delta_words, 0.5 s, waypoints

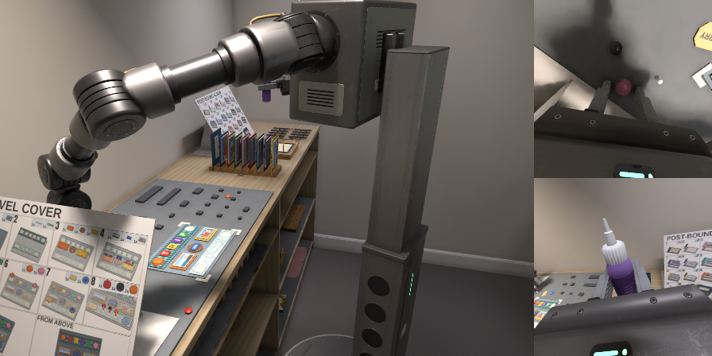R -24 253 1572, -99 14 2, 2 0 100, 32. L -433 581 772, 0 100 -1, 97 0 24, 43. Base. Camera 1467, 0 38 93, 100 0 0

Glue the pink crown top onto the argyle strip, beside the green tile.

R right 1 up 1 tipaway 0 close 32 L right 1 down 6 tipaway 0 B500500500
